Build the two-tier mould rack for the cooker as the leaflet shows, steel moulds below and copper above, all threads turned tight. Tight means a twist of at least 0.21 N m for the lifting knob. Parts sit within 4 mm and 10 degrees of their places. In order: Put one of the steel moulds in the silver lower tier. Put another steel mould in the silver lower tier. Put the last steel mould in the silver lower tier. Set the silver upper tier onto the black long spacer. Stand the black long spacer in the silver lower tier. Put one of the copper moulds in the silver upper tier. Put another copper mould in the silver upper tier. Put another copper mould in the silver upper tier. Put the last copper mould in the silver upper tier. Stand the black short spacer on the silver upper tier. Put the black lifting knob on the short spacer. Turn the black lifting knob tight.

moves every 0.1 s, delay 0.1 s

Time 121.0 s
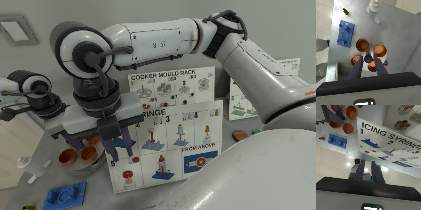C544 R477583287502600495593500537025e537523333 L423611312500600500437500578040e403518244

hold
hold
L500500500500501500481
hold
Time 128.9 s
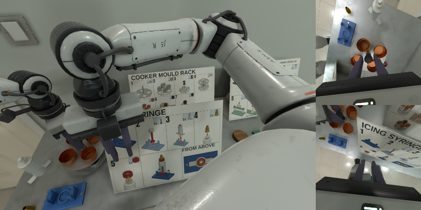C544 R477583287502600495593500537025e537523333 L423611312499600500436500577040e403518244

L500500500500501500481
hold
hold
hold
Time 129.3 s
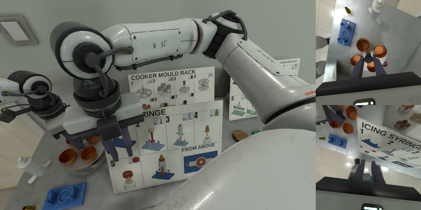C544 R477583287502600495593500537025e537523333 L423611312499600500437500577030e403518244

hold
hold
L500500500500512500500
L500501500500533500500
L500501500500548500500
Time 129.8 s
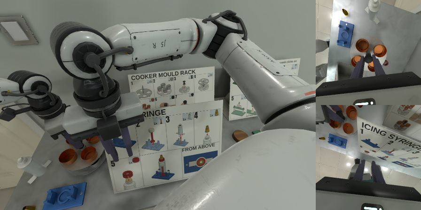C544 R477583287502600495593500537025e537523333 L423611312499600500448500585030e402518244

L500502500500552500500
L500502500500553500500
L500502500500553500500
L500503500499553500500
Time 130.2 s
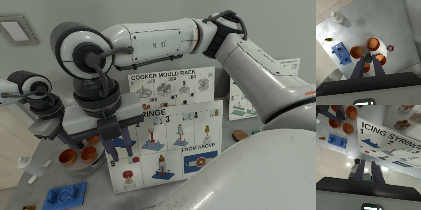C544 R477583287502600495593500537025e537523333 L423611312500600500523500597030e401522244

L500503500499553500500e499506500
L500503500500553500500
L500503500499553500500
L500503500499553501500
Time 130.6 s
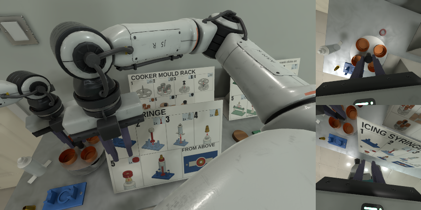C544 R477583287502600495593500537025e537523333 L423611312500600500586500551030e399524243

L500503500500553501500
L500503500500553501500
L500503500500553501500e499503499
L500503500500553501500
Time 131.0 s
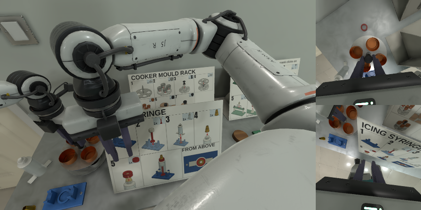C544 R477583287502600495593500537025e537523333 L424611312500600500597500474030e399527243

L500503500500553501500
L500503500500553501500
L500503500500553501500
L500503500500553501500
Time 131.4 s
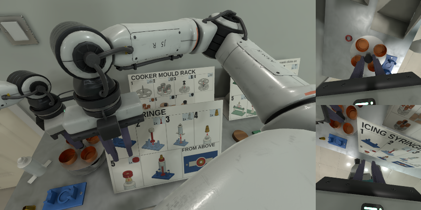C544 R477583287502600495593500537025e537523333 L424611312500600500549500413030e398529243

L500503500500553501500
L500503500500553500500e500501500
L500503500500553500500
L500503500500553500500
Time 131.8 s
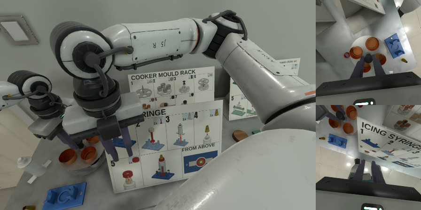C544 R477583287502600495593500537025e537523333 L423611312500600500472500404030e398530243

L500503500500553500500
L500503500500553500500
L500503500500553500500
L500503500500553500500
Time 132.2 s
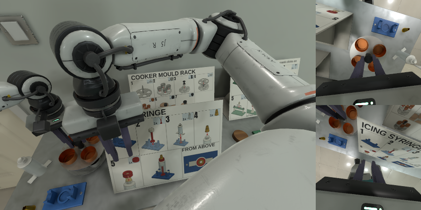C544 R477582287502600495593500537025e537523333 L423611312500600500412500453030e398531243

L500503500500553500500
L500503500500541500500
L500503500500519500500
L500503500500505500500
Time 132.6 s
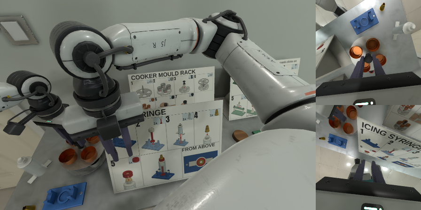C544 R477583287502600495593500537025e537523333 L423611312500600500401500517030e397533242

hold
hold
L500503500500499500510
hold
hold
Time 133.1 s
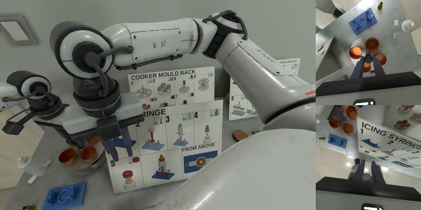C544 R477583287502600495593500537025e537523333 L423611312500600500402500519030e397533242

hold
L500500500500487500500
L500499500500465500500e502493502
L500499500500450500500
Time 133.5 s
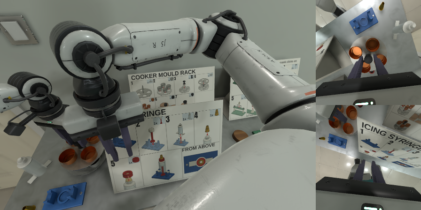C544 R477582287502600495593500537025e537523333 L424612312500600500401500511040e397533242

L500499500500446500500
L500499500500445500500
L500499500500444500500
L500499500500444500500
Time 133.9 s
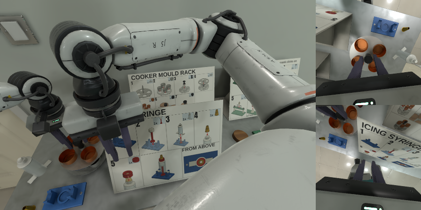C544 R477582287502600495593500537025e537523333 L423612312500600500422500437040e398531243

L500499500500445500500
L500499500501445500500
L500500500501445500500
L500500500500445500500e502494501
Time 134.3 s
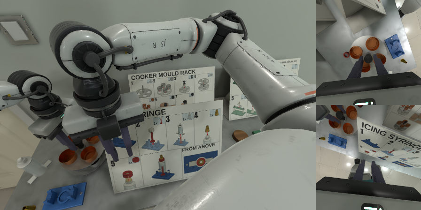C544 R477583287502600495593500537025e537523333 L423611312499600500494500400040e398530243

L500500500500445500500
L500500501501445500500
L500500500501444499500
L500500500500444500500
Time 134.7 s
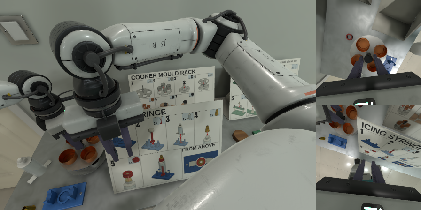C544 R477582287502600495593500537025e537523333 L423611312499600500570501428040e399528243

L500500500500445500500
L500500500500445500500e502492500
L500500500501445500500
L500500500500445500500
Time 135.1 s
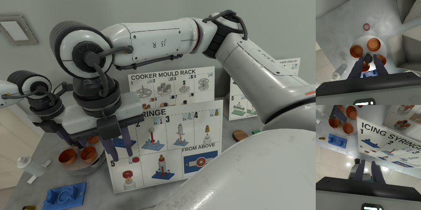C544 R477582287502600495593500537025e537523333 L423611312500600500600500504040e399526243

L500500500500445500500
L500500500500444500500
L501500500500445500500
L500500500500445500500
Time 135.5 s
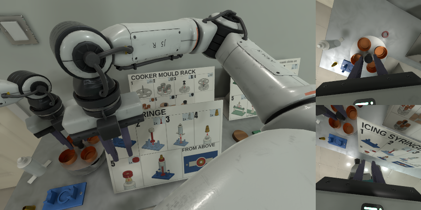C544 R477583287502600495593500537025e537523333 L423611312500600500564500577040e400523243

L500500500500445500500
L500500500500445500500e504491501
L500500500500445500500
L500500500500452500500
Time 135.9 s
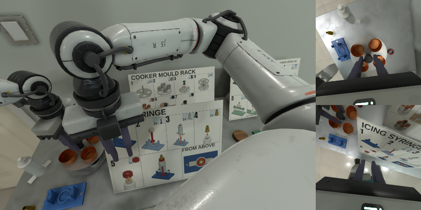C544 R477583287502600495593500537025e537523333 L424611312500600500487500599040e401521244

L500500500500465500500
L500500500500480500500
L500500500500492500500
hold
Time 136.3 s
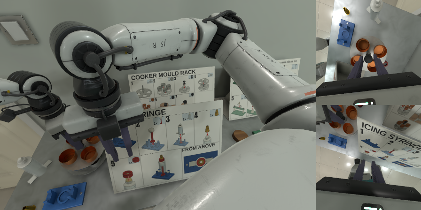C544 R477583287502600495593500537025e537523333 L424611312500600500437500578040e402518244

hold
L500500500500500500481
hold
hold
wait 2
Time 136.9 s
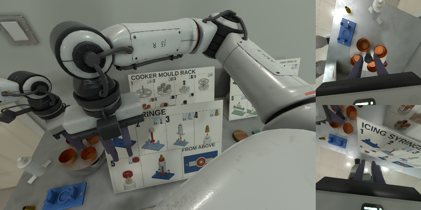C544 R477583287502600495593500537025e537523333 L424611312500600500436500577031e402518244

hold
L500500500500512500500
L500500500500533500500
L500501500500548500500
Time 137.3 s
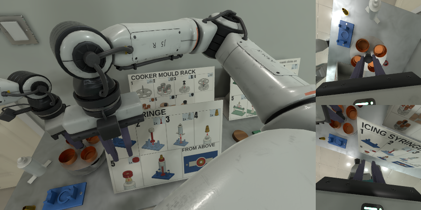C544 R477583287502600495593500537025e537523333 L424611312500600500447500585030e402519244

L500501500500552500500
L500501500500553500500
L500502500500553500500
L500502500500553500500
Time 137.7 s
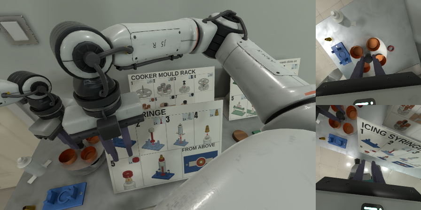C544 R477583287502600495593500537025e537523333 L424611312500600500523500597030e401522244

L500503500500553500500e499504500
L500503500500553500500
L500503500500553501500
L500503500500553501500
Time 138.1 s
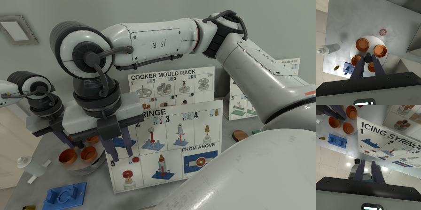C544 R477583287502600495593500537025e537523333 L423611312500600500585500552030e400524243

L500503500500553500500
L500503500499553500500
L500503500499553501500
L500503500500553501500
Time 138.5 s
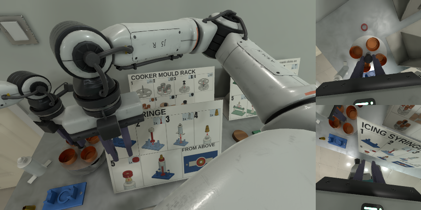C544 R477582287502600495593500537025e537523333 L423611312500600500597500475030e399527243

L500503500500553500500
L500503500500553500500e500503501
L500503500500553500500
L500503500500553500500
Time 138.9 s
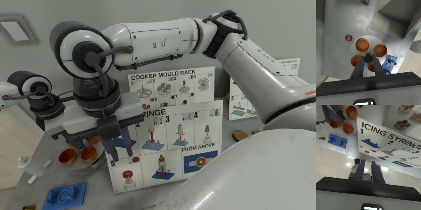C544 R477583287502600495593500537025e537523333 L423612312500600500550500413030e398529243

L500503500500553500500
L500503500500553500500
L500503500500553500500
L500503500500553500500
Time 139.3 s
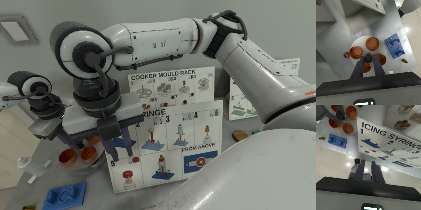C544 R477583287502600495593500537025e537523333 L423612312500600500473500404030e398530243

L500503500500553500500e500501500
L500503500500553500500
L500503500500553500500
L500503500500553500500
